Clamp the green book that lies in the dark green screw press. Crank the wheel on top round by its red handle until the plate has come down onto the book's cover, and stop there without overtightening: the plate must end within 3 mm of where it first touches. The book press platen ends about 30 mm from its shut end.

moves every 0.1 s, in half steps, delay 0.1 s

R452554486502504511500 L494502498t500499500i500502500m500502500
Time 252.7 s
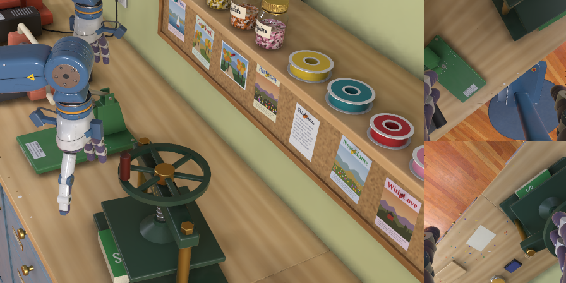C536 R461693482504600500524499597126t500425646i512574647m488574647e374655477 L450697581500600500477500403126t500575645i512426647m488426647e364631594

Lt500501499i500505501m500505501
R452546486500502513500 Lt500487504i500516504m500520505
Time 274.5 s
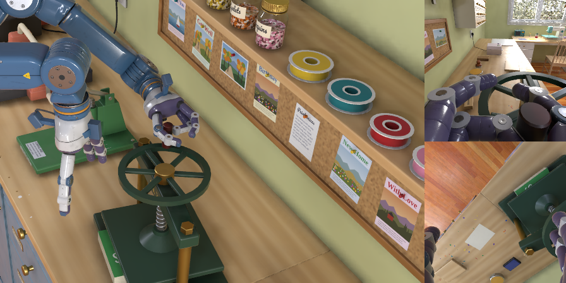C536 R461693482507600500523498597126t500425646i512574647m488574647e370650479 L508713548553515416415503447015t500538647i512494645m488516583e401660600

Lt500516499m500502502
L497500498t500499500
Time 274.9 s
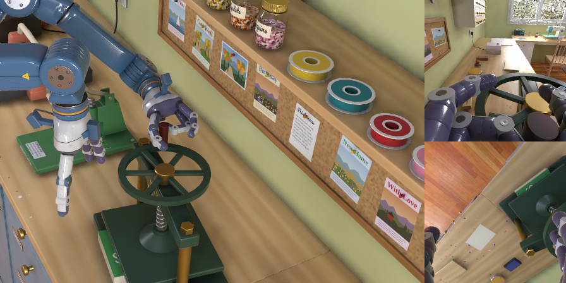C536 R460693482507600500523498597126t500425646i512574647m488574647e370651478 L507713547553516417415502447035t500558647i512494645m488517581e401660599

Lt500484501
Lt500482500
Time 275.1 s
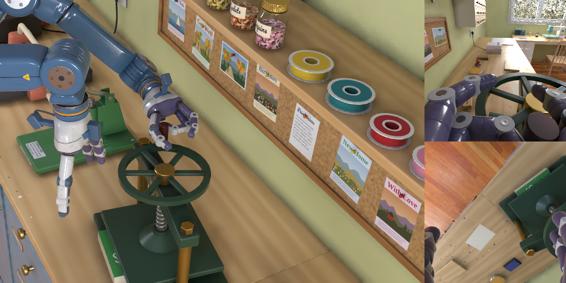C536 R460693482507600500523498597126t500425646i512574647m488574647e370651478 L507713548553516417415502447026t500549648i512494645m488517581e401660600

R461550488 L496500499t500483499
Lt500489500
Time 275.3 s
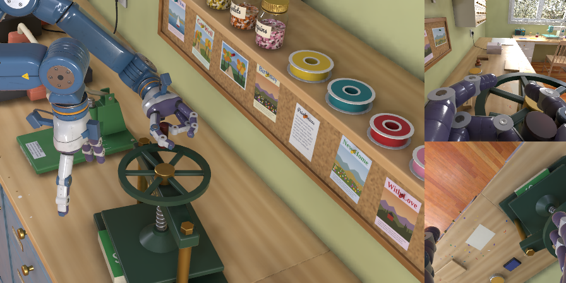C536 R460693482507600500523498597126t500425646i512574647m488574647e370651478 L507713548553516417416502447019t500541647i512494645m488516582e401660600

Lt500498500
L496500499t500507500
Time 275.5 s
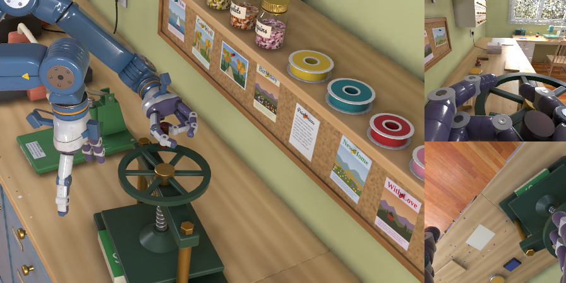C536 R460693482507600500523498597126t500425646i512574647m488574647e371651478 L507713548553516417416502446015t500537647i512494645m488516583e401660600

L482502501
L462504504500500503500t500511501
